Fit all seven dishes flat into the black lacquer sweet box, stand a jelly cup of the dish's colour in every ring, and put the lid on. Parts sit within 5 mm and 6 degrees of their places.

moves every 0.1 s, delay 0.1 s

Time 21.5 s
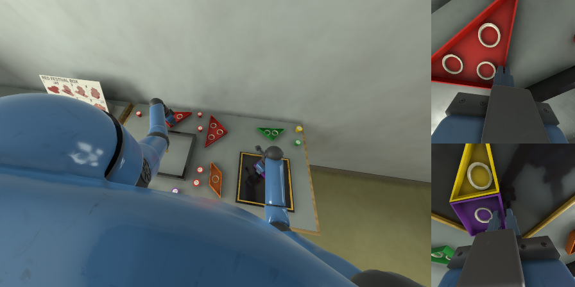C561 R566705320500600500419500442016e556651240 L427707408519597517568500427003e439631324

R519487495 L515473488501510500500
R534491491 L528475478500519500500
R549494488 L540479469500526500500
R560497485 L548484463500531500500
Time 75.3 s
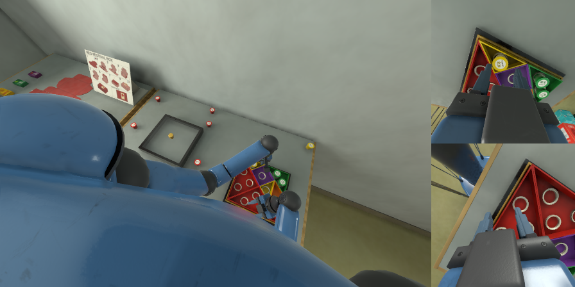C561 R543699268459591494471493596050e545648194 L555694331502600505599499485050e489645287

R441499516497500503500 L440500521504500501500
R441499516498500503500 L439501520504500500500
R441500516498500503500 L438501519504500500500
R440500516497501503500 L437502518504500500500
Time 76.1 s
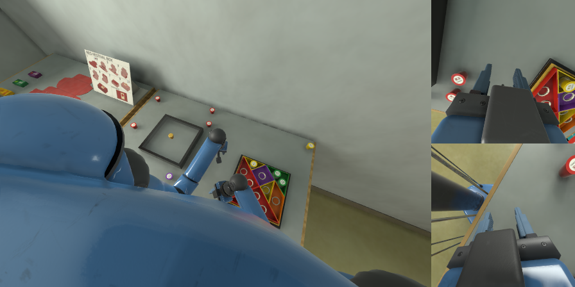C561 R494700280453587487471499596050e558653216 L501695346504599517599499485050e459653271

R488501504 L435502511506500500500
R496500502 L434502510506500500500
L434502509506500500500
L432502509506499500500
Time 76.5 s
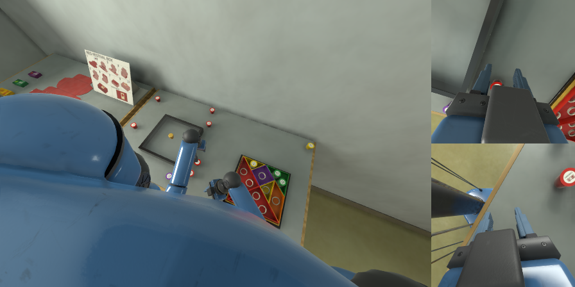C561 R489700282452587486471500596050e556653221 L472695351505597524599498485050e454653260

L431502508507499500500
L431503506507500500500
L430503504506500500500
L429502504507500500500
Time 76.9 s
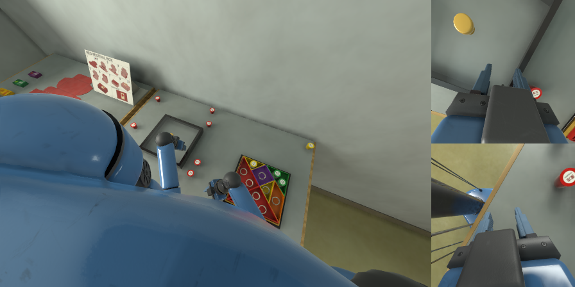C561 R489700282452587486472500596050e556653221 L442696353507594533599498485050e458652257

L428502503507500500500
L428502502507499500500
L429502500507499500500
L437502499506500500500
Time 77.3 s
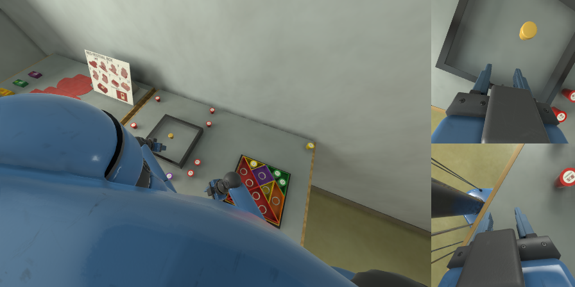C561 R489700282452587486472500596050e556653220 L411697354508590543599499485050e458653265

L450502499505500500500
L469502499503499500500
L484501499502499501500
L494500500
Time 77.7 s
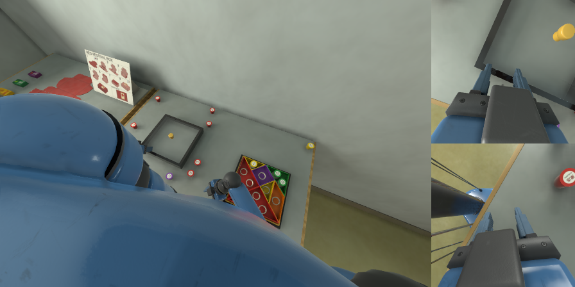C561 R489700282452587486472500596050e556653220 L393698353508587549599499485050e450653273

hold
hold
hold
hold
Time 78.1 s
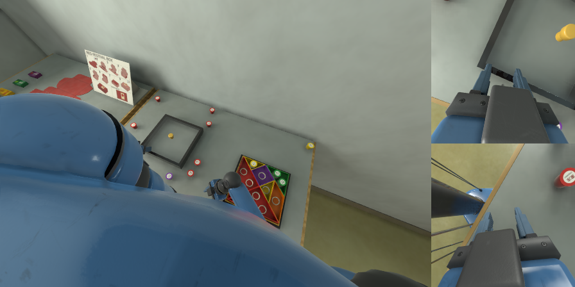C561 R489700282452587486472500596050e556653221 L392698353507587550599500485050e449653273

hold
B500501499
B499505497
B498512494
B497519491
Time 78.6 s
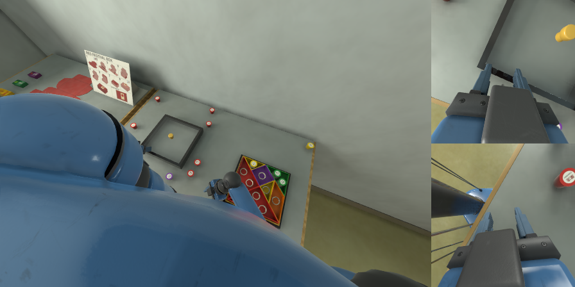C561 R489700282452587486472500596050e555653221 L392698353507587550599500485050e448653273

B496526488
B495531486
B494535484
B494539481
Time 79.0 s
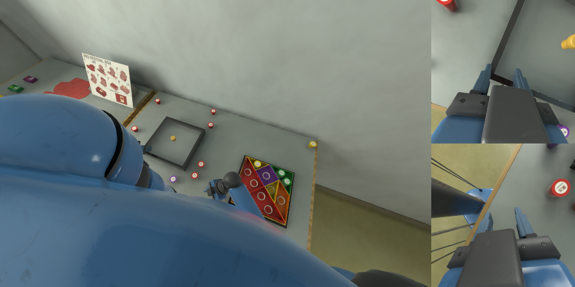C561 R489700282452587486472500596050e556653221 L392698353507587550599500485050e449653273

B494542479
B493544478
B493546478
B493548477
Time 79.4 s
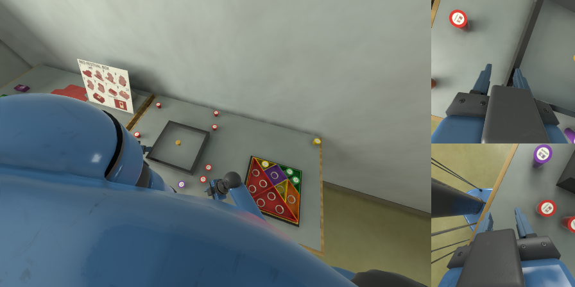C561 R489700282452587486472500596050e556653221 L392698353507587550599500485050e449653273

B493548477
B493547478
B493544479
B493542479
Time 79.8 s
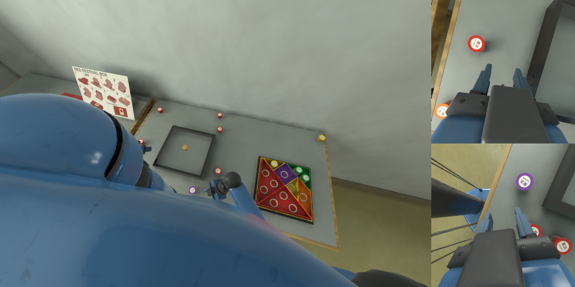C561 R489700282452587486472500596050e556653221 L392698353508587549599500485050e450653273

B494538481
B495534484
B495529486
L501499500 B496524488
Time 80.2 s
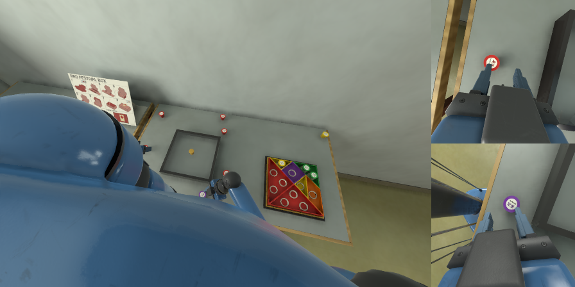C561 R489700282452587486472500596050e557653221 L392698353508587549599500485050e450653273

B497519491
B498512494
B499506497
hold
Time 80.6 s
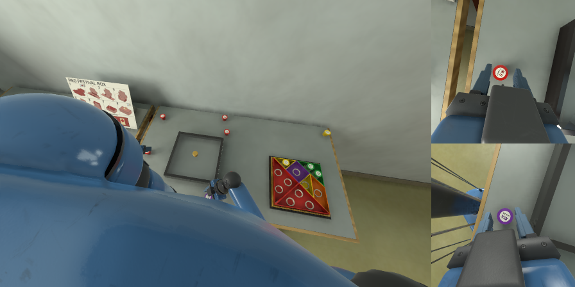C561 R489700282452587486472500596050e557653220 L392698353508587549599500485050e450653273

L502498499500500500500
L501499500
hold
hold
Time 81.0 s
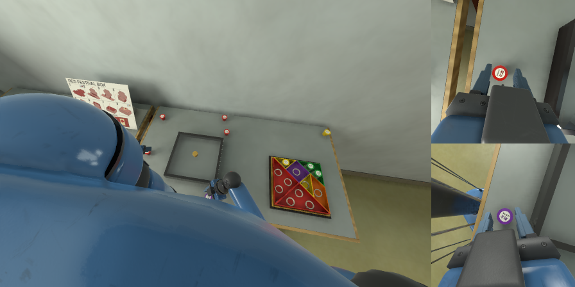C561 R489700282452587486472500596050e555653221 L392698353508587549599500485050e448653273

hold
hold
hold
hold
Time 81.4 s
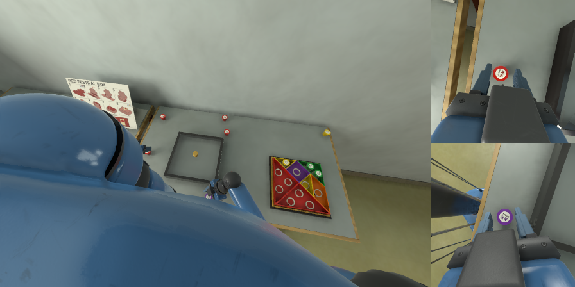C561 R489700282452587486472500596050e556653220 L392698353508587549599500485050e449653273

hold
hold
hold
hold
